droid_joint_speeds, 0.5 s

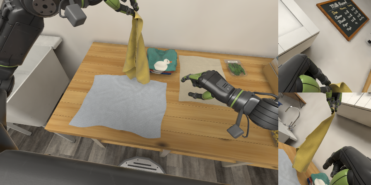R joints 42 78 -64 136 13 -9 57, 398 -128 1042, 42 49 -77, 50 58 64, 28, tips 15 16 124, 16 76 125, 6 43 75, -10 40 66, -21 39 60. L joints 65 47 -36 122 66 -53 18, 493 81 1255, 50 -46 -74, -48 56 -68, 0, tips 15 -37 126, 18 -50 125, 7 -45 64, -10 -43 57, -22 -42 51. Torso joints 470. Base. Head 8 56. Camera 93 9 1426, 55 8 -83, 14 -99 0

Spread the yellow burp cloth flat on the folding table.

[0.00, 0.00, 0.00, 0.00, 0.00, 0.00, 0.00, 0.71, 0.000, 0.000, 0.000, 0.000, 0.000, 0.000, 0.000, 0.000, 0.000, 0.000, 0.000, 0.000, 0.000, 0.000, 0.000, 0.00, 0.00, 0.00, 0.00, 0.00, 0.00, 0.00, 1.00, 0.000, 0.000, 0.000, 0.000, 0.000, 0.000, 0.000, 0.000, 0.000, 0.000, 0.000, 0.000, 0.000, 0.000, 0.000, 0.000, 0.000, 0.000, 0.000, 0.00, 0.00]
